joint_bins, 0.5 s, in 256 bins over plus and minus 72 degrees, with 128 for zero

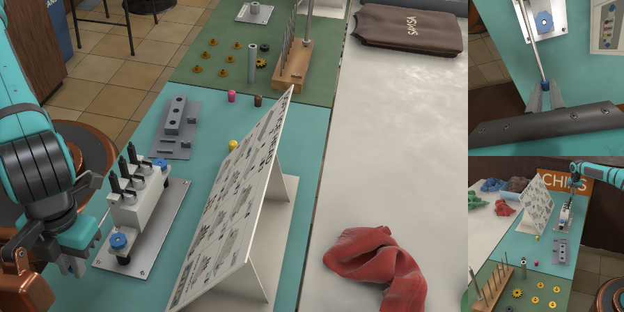R joints 38 17 82 -3 78 47, 667 -491 931, 1 -8 -100, 100 10 0, 15. Camera 1051 -754 1572, -25 67 -70, 93 36 0

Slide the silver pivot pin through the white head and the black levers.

127 127 130 128 128 129 0
